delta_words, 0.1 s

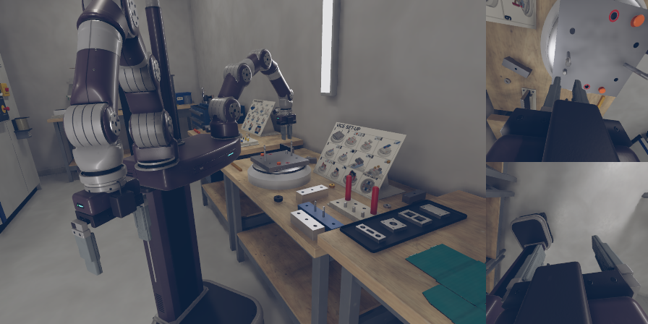R -238 282 418, 0 100 0, -50 0 -86, 94. L 217 331 1446, 1 100 0, -93 1 -38, 26. Base. Camera 537, -2 30 95, 100 6 0

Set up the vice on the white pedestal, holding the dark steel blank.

R right 0 tipaway 0 L up 25 near 41 tipaway 0 B500500500
